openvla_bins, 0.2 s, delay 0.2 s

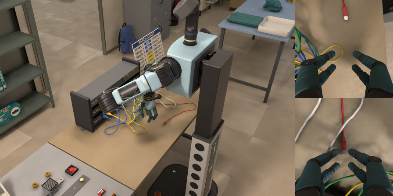R 22 3 1983, 0 81 59, -5 59 -81, 20, tips 18 -19 131, 19 18 131, -19 18 131, -19 -18 131. L 6 111 1720, -1 82 58, 60 47 -65, 38, tips 18 27 131, 19 -27 131, -19 -27 131, -19 27 131. Base. Camera 1219, 0 -81 -59

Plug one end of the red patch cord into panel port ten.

128 128 128 128 128 128 49 128 128 128 128 128 128 128 128 128 128 128 128 156 129 160 128 116 120 88 128 128 128 128 128 128 128 128 128 128 128 128 128 128 128
